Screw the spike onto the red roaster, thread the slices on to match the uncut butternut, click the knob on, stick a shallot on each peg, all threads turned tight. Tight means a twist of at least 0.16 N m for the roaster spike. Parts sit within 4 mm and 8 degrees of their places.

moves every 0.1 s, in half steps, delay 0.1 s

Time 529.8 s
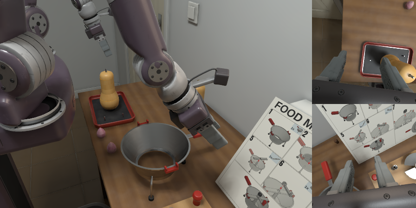C531 R541584359564576508506506400042e471480355 L451587506533594509528500404071e417471474

R529518534499506504500e446584518 Le500498500
R525520533499506504500
R532528550499508507500e492578522 Le503500503
R541540570497510510500e529566534 Le505498504
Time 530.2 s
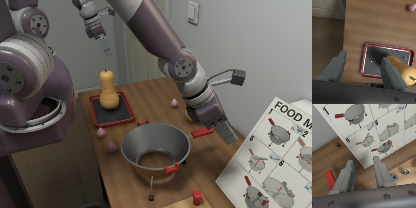C531 R549589367561579505501506400039e465495359 L451587507533594510529500404071e417471474

R546550582497512510500e558556546
R549552585498512512500e575544554
R553554580498512512500e584546556
R558558571498512512500
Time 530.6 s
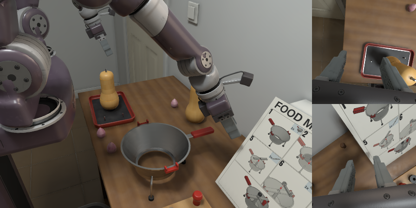C531 R558599384554584500493504400039e475507368 L451587507533594510529500404071e417471475

R561564561500512510500
R563572552500510510500
R559578538500510510500
R552582525500510510500
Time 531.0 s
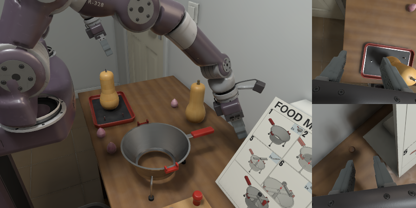C531 R570612397545589494484502401039e492521379 L451587507533594510529500404071e417471475

R538570513501508508500
R523550506501506506500
R512526502
hold
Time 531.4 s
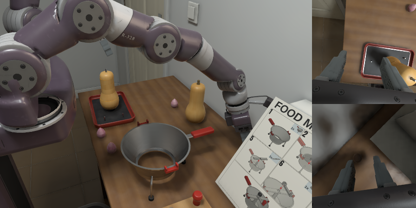C531 R579627401538592491478499403039e502538383 L451587507533594510529500404071e417470475

hold
hold
hold
hold
hold
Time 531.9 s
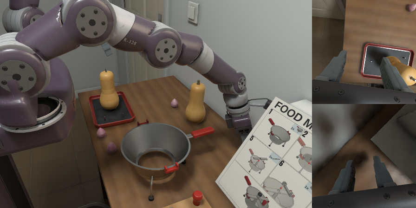C531 R580628402538592491478500403039e502540383 L451587507533594510529500404071e417471475

R500496497 L498498496
hold
hold
hold
R506504508
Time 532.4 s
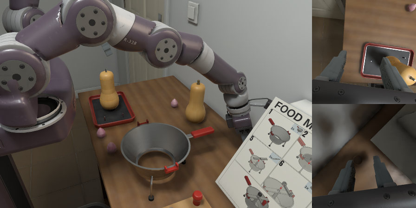C531 R580628401538592491478500403039e502540383 L451587506533594510529500404071e417470475

R514508517
R514512517
R511514512
R505520504
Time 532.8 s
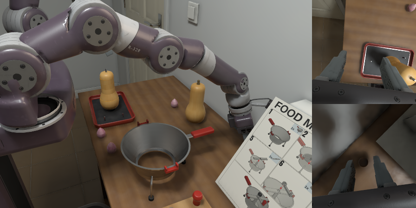C531 R582630404538592491478500403039e504544384 L451587506533594510529500404071e417470475

R501526498
R500528497
R498526499
R498514499
